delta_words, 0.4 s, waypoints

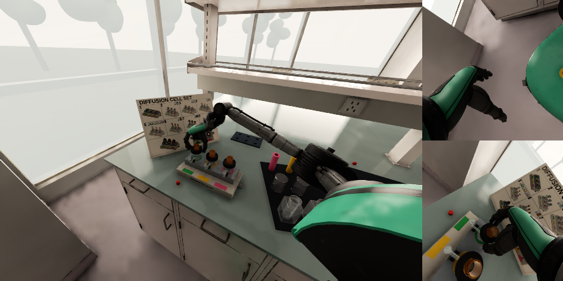R -46 376 512, 1 100 0, -95 1 32, 54, tips 15 11 125, 24 81 125, 6 81 125, -10 41 61, -22 40 55. L -312 923 -183, -7 98 -20, 47 -14 -87, 96, tips 15 12 123, 21 -106 124, 4 -106 125, -13 -107 122, -28 -104 102. Base. Head -32 28. Camera 1342, 3 54 84, 100 -5 0

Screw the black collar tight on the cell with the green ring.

R right 0 ccw 51 tipleft 1 open 1t500501500i500500500m500500500r500500503l501499505 L right 0 B500500500 E501500
